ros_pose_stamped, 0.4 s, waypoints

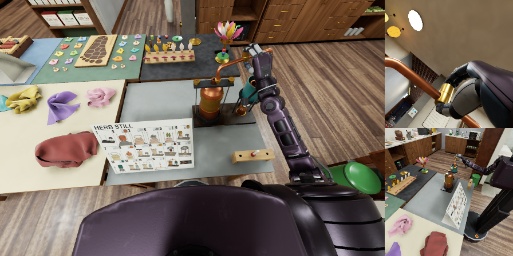R 551 -235 435, 96 20 -18, 15 16 98, 30, tips 12 17 104, 19 59 105, 5 60 105, -8 36 47, -18 35 42. Base. Camera 115 -8 720, 47 -3 -88, -7 -100 0
pose: {position: {x: 0.5512, y: -0.2354, z: 0.4355}, orientation: {x: 0.446, y: 0.626, z: 0.471, w: 0.433}}
gripper: {position: 0.0302}
thumb: {thumb_x: 0.0120, thumb_y: 0.0168, thumb_z: 0.1044}
index: {index_x: 0.0195, index_y: 0.0594, index_z: 0.1053}
middle: {middle_x: 0.0055, middle_y: 0.0598, middle_z: 0.1053}
ring: {ring_x: -0.0084, ring_y: 0.0364, ring_z: 0.0471}
little: {little_x: -0.0183, little_y: 0.0352, little_z: 0.0423}
base: {forward: 0.0000, left: 0.0000, turn_left: 0.000}

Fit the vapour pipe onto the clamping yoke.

pose: {position: {x: 0.5826, y: -0.2534, z: 0.4007}, orientation: {x: 0.501, y: 0.501, z: 0.498, w: 0.500}}
gripper: {position: 0.0156}
thumb: {thumb_x: 0.0143, thumb_y: 0.0447, thumb_z: 0.0954}
index: {index_x: 0.0186, index_y: 0.0466, index_z: 0.1022}
middle: {middle_x: 0.0049, middle_y: 0.0477, middle_z: 0.1011}
ring: {ring_x: -0.0086, ring_y: 0.0357, ring_z: 0.0470}
little: {little_x: -0.0180, little_y: 0.0352, little_z: 0.0422}
base: {forward: 0.0001, left: 0.0001, turn_left: 0.000}
